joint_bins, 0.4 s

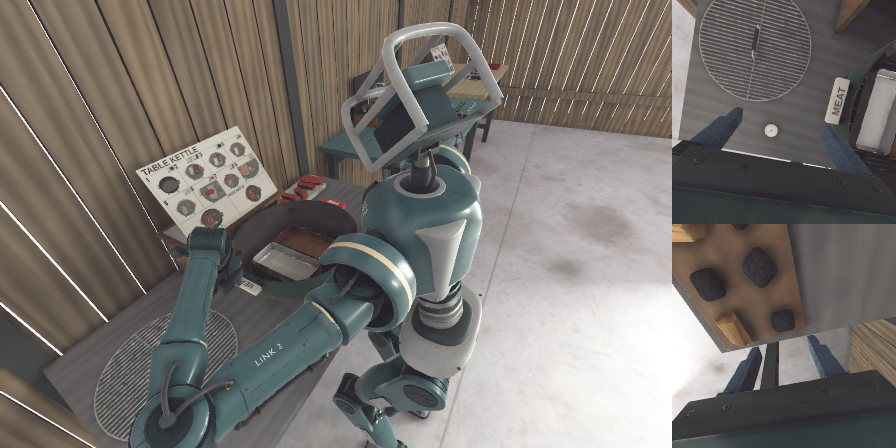R joints 93 84 -116 68 -90 66 -103, 358 -677 123, -1 -16 -99, 100 -2 -1, 64. L joints 99 78 -87 130 -95 87 -128, 390 304 300, 30 0 -95, -1 -100 0, 110. Torso joints 386. Base. Camera -122 529 856, 45 -65 -61, -85 -52 -7

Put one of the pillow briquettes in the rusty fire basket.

112 119 123 119 138 109 130 149 128 128 128 128 128 128 128 255 128 128 128 128
